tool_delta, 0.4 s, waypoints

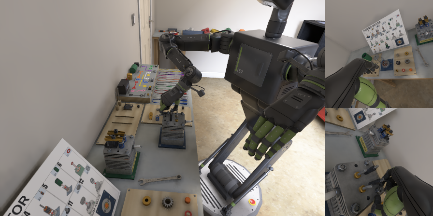R 39 538 745, -12 98 13, -87 -4 -49, 12, tips 17 28 106, 17 66 108, 6 43 74, -10 40 66, -22 38 59. L 259 313 329, 0 100 0, 90 0 43, 96, tips 15 12 123, 21 -106 124, 4 -106 125, -13 -107 122, -28 -104 102. Base. Camera 652, 1 56 83, 100 -2 0

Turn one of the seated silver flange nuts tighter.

R500500500500500500493t501505500i501495500m500500500r500500500l500500500 L500500500 B500500500
